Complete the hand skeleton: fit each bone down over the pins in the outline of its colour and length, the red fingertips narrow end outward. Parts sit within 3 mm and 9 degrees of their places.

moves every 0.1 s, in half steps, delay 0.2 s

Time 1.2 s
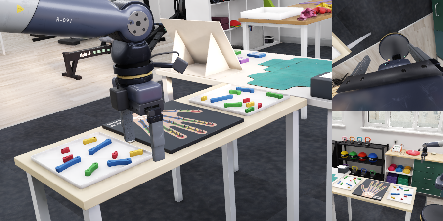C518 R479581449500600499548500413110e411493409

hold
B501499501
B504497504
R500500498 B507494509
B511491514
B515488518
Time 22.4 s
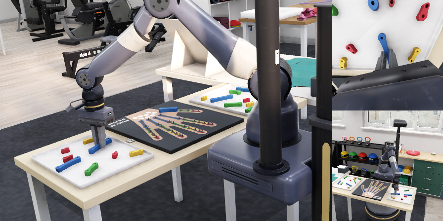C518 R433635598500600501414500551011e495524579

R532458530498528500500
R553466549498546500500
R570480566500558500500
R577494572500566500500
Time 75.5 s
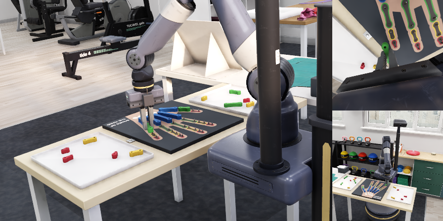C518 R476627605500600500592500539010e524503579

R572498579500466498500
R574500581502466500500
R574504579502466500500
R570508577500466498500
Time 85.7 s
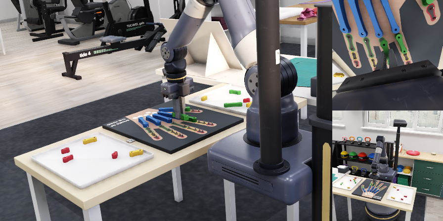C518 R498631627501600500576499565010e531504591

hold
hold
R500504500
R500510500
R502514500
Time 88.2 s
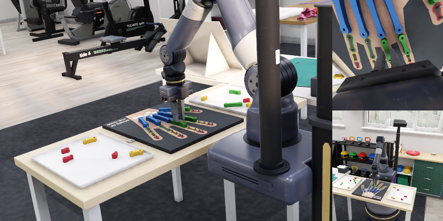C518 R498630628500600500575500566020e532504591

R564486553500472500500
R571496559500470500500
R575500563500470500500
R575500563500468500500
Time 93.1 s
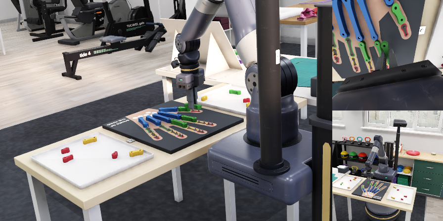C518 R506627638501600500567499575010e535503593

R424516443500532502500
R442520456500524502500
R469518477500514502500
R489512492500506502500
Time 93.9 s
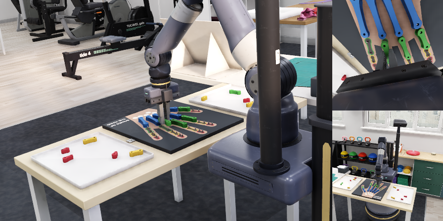C518 R485632623500600500586500552010e524506590

R502504500
R502510498
R502514498
R500514500
R502514500
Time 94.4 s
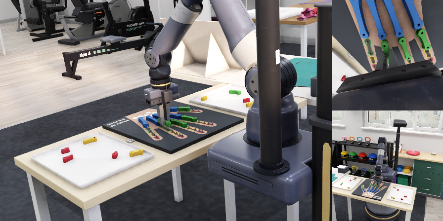C518 R485633623500600500586500552010e523507591

R502512500
R502508500
hold
hold
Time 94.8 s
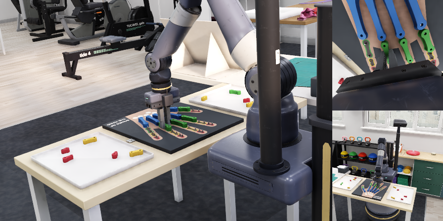C518 R485636623500600500586500552010e522508592

R502500500500500500510
R502500500500500500507
hold
hold
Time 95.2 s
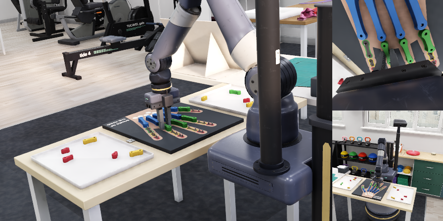C518 R485636623500600500586500552019e522508592

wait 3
R500488500
R502476500
R504468503
R511466510500500500503
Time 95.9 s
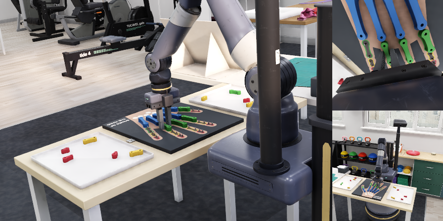C518 R485635623500600500586500552017e523507591

R529468533500496500500
R547474559500494500500
R560486575500492500500
R567494582500492500500
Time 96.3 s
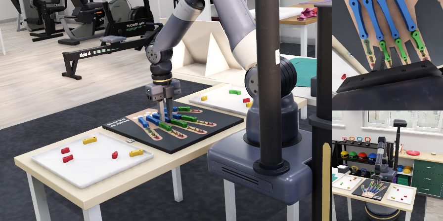C518 R490628628500600500585500553020e529505591

R571498585500492500500
R571500587500490500500
R571500587500490498500
R571500585502490498500
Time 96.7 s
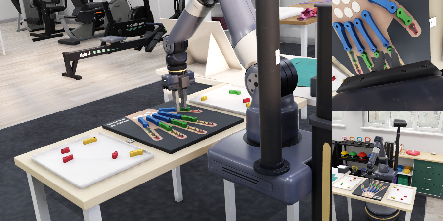C518 R504627645500600499581501558020e536506600

R571500585502490500500
R569498585502492500500
R571500587500492498500
R569500585500490498500
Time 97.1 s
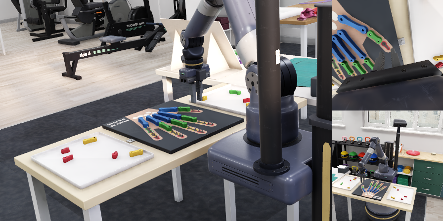C518 R519627664500600499577501564020e542510609

R569500587502490500500
R569498585502492500500
R571498585500492500500
R571500585500490500500
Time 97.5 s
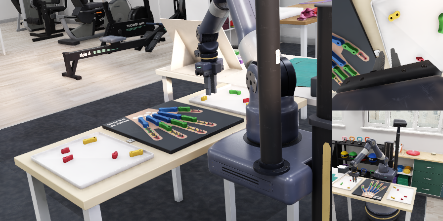C518 R534627682500600499572501569020e549516620

R569506585502490498500
R566512580502492498500
R557520568500492500500
R544524552500494500500
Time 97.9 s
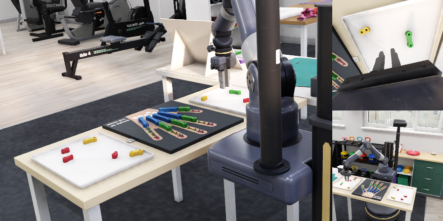C518 R550628701500600499567500574020e556527631

R526520529
R509514510
hold
hold
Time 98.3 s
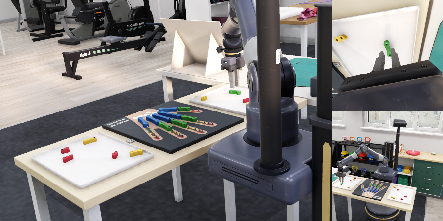C518 R558632710500600499564501577020e559535636

hold
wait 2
R498498498
hold
hold
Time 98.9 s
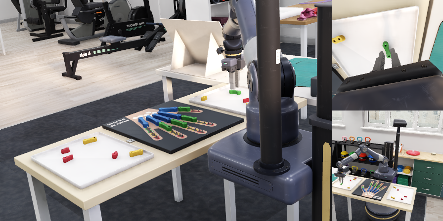C518 R558633710500600499564500576020e559535636

hold
R500510498
R501520496
R501526496
R500520498
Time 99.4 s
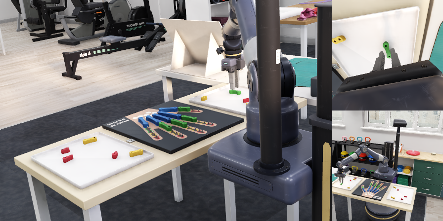C518 R558635710500600499564500576020e559536637

R500512500
hold
hold
R500498498500500500480
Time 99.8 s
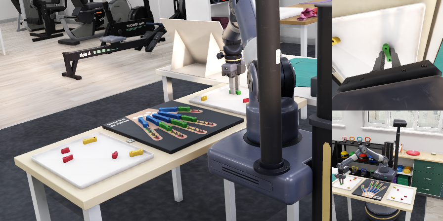C518 R558639710500600499564500576020e559537638

hold
hold
hold
hold
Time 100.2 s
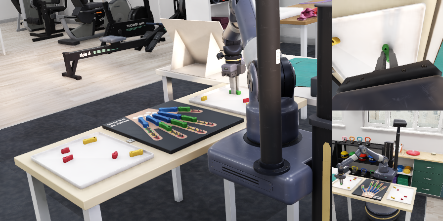C518 R558638710500600499564501576011e559537638

hold
R500486498
R500472498
R497460495
R492454488
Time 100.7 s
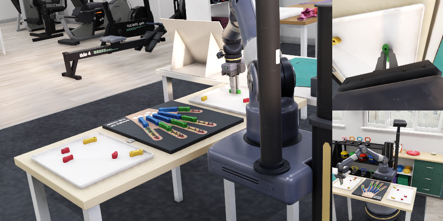C518 R558636710500600499564500576010e559536637

R473458467500504500500
R452466447500510500500
R435480430500512500500
R428492423500512500500
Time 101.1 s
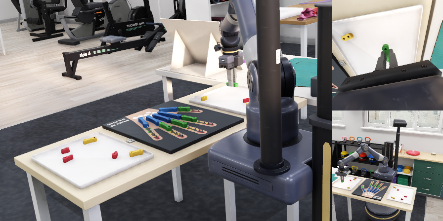C518 R552628704500600499567500574010e556527631

R426498421500514500500
R426498419500514500500
R428498419500514502500
R428498421500514502500
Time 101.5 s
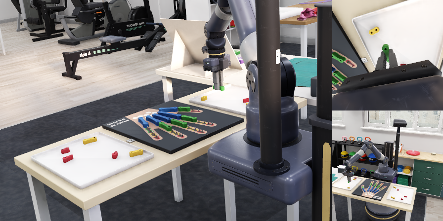C518 R535627687501600500574499567010e548518621

R426498421498514500500
R426498421498512500500
R424498418500512502500
R428498421500514502500
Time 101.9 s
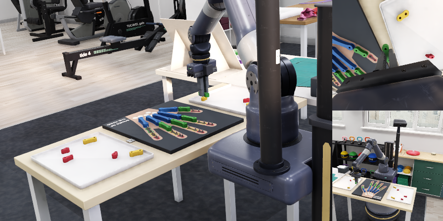C518 R519627670501600500581499559010e541512612

R428500421500514500500
R428500421500514500500
R426498419498514502500
R428498421498512502500
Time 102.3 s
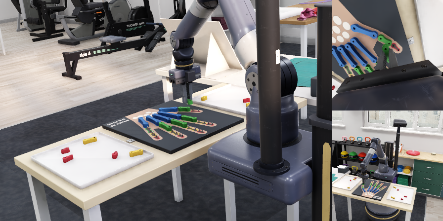C518 R503627654501600501587499550010e534509603

R426500421500512500500
R428500421500514500500
R426502421500514502500
R428508423500514502500
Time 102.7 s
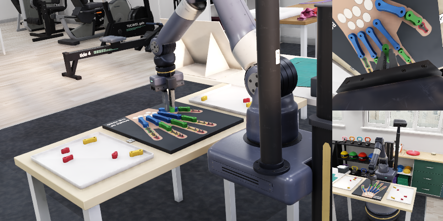C518 R486627637501600500591499541010e526507595

R440514435498512502500
R456518450498508502500
R476516472500504500500
R492510488
